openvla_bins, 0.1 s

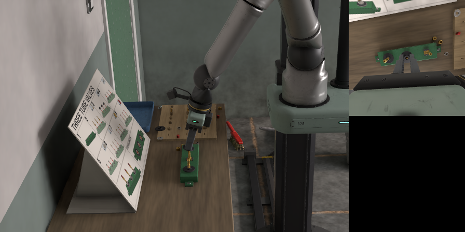R 45 84 1749, -21 87 45, 12 -43 89, 15. Base. Camera 893, -6 -90 -42

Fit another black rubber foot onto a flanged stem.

128 128 128 126 133 119 24 128 128 128
